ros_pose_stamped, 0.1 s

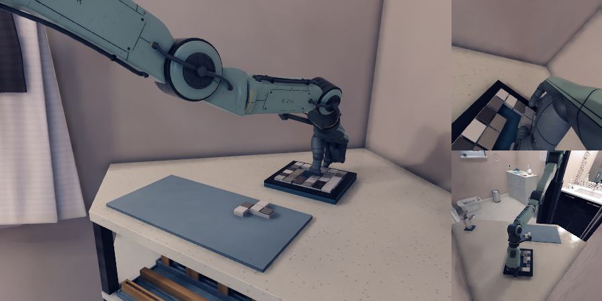R 865 6 18, -1 2 -100, 95 32 0, 30, tips 22 22 129, 22 90 131, 8 54 83, -13 50 74. Base. Camera 134 -538 362, 56 77 -31, 81 -59 -1
pose: {position: {x: 0.8647, y: 0.0063, z: 0.0184}, orientation: {x: -0.585, y: -0.811, z: -0.005, w: 0.008}}
gripper: {position: 0.0302}
thumb: {thumb_x: 0.0218, thumb_y: 0.0224, thumb_z: 0.1295}
index: {index_x: 0.0220, index_y: 0.0899, index_z: 0.1306}
middle: {middle_x: 0.0084, middle_y: 0.0535, middle_z: 0.0833}
ring: {ring_x: -0.0135, ring_y: 0.0499, ring_z: 0.0736}
base: {forward: 0.0000, left: 0.0000, turn_left: 0.000}

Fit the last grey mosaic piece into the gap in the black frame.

pose: {position: {x: 0.8638, y: 0.0065, z: 0.0270}, orientation: {x: -0.585, y: -0.811, z: -0.005, w: 0.008}}
gripper: {position: 0.0291}
thumb: {thumb_x: 0.0221, thumb_y: 0.0231, thumb_z: 0.1285}
index: {index_x: 0.0218, index_y: 0.0900, index_z: 0.1307}
middle: {middle_x: 0.0074, middle_y: 0.0524, middle_z: 0.0889}
ring: {ring_x: -0.0134, ring_y: 0.0490, ring_z: 0.0781}
